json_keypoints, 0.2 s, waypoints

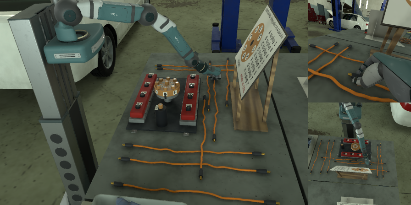R 701 342 867, 10 52 -85, 99 -16 2, 4, tips 15 34 125, 15 62 126, 6 44 74. Base. Camera 550 -1118 1660, -12 83 -55, 99 10 -7
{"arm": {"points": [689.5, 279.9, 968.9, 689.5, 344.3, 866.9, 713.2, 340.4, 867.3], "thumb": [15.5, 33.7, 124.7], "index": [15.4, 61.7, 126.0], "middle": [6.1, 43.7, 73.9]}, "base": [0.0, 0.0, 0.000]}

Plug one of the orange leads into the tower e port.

{"arm": {"points": [689.4, 280.0, 968.5, 691.4, 343.9, 866.4, 711.2, 340.7, 866.8], "thumb": [15.2, 37.0, 123.7], "index": [15.5, 59.0, 125.7], "middle": [6.1, 43.8, 71.8]}}
